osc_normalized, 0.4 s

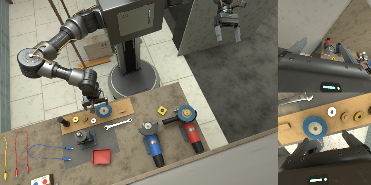R 435 -385 879, 1 -10 -100, -8 -99 10, 110. L 492 339 1189, 89 -25 -37, -14 -94 31, 110. Base. Camera 877 -285 1873, -39 15 -91, 38 92 -1

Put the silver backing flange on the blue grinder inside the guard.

[0.125, -0.122, -0.017, -0.027, -0.343, -0.223, -0.36, 0.000, 0.000, 0.000, 0.000, 0.000, 0.000, -1.00, 0.000, 0.000, 0.000]
